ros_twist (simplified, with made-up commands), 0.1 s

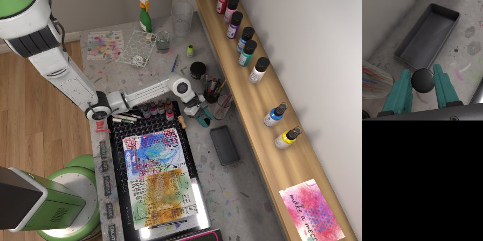R 566 -446 103, -4 -68 -74, -100 5 0, 34. Camera 136 -539 1075, 35 18 -92, 51 -86 2

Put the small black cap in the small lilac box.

twist: {linear: {x: 0.034, y: 0.125, z: -0.002}, angular: {x: -0.04, y: -0.01, z: -0.68}}
gripper: {position: 0.028}
